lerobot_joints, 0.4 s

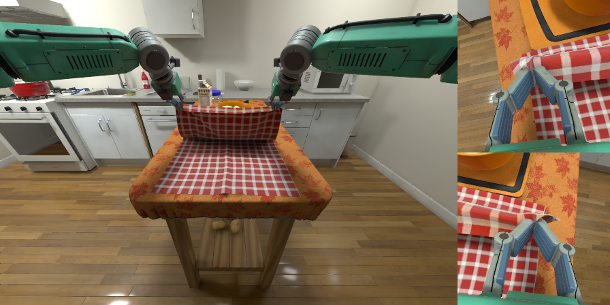R joints 122 24 71 79 -96 -67 60, 704 -172 1104, 66 -3 -75, -4 -100 0, 3. L joints 120 26 71 76 -94 -64 52, 719 189 1104, 66 -2 -75, -4 -100 0, 3. Torso joints 228. Base. Head 0 32. Camera 135 0 1254, 85 0 -53, 0 -100 0
{"right_j1.pos": 121.7, "right_j2.pos": 23.6, "right_j3.pos": 70.5, "right_j4.pos": 78.6, "right_j5.pos": -95.6, "right_j6.pos": -66.8, "right_j7.pos": 59.8, "right_grip.pos": 3, "left_j1.pos": 120.3, "left_j2.pos": 25.6, "left_j3.pos": 71.3, "left_j4.pos": 76.3, "left_j5.pos": -94.2, "left_j6.pos": -63.8, "left_j7.pos": 51.5, "left_grip.pos": 3, "t1.pos": 227.8, "forward.pos": 0.0, "left.pos": 0.0, "turn_left.pos": 0.0, "pan.pos": 0.1, "tilt.pos": 31.5}

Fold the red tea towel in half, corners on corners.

{"right_j1.pos": 121.1, "right_j2.pos": 26.8, "right_j3.pos": 71.9, "right_j4.pos": 86.6, "right_j5.pos": -84.7, "right_j6.pos": -75.3, "right_j7.pos": 60.1, "right_grip.pos": 0, "left_j1.pos": 120.3, "left_j2.pos": 29.1, "left_j3.pos": 71.8, "left_j4.pos": 84.8, "left_j5.pos": -84.6, "left_j6.pos": -73.4, "left_j7.pos": 52.4, "left_grip.pos": 0, "t1.pos": 228.2, "forward.pos": 0.0, "left.pos": 0.0, "turn_left.pos": 0.0, "pan.pos": 0.2, "tilt.pos": 31.5}
